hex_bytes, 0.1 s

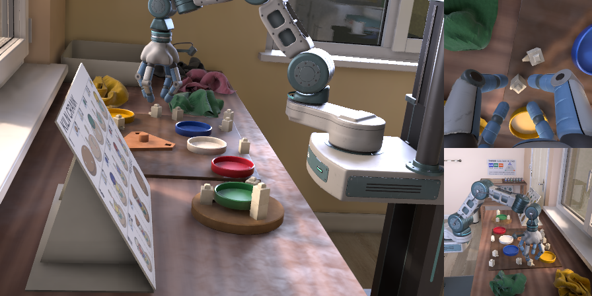R -152 433 1795, 0 100 0, -44 0 -90, 51, tips 0 -35 158, 35 0 157, 0 35 158, -35 0 158. Camera 509, 3 31 95, 100 -9 0

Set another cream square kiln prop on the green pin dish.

7FE7FB825800800800B9880083F8007C48008028007B67FD84F800805
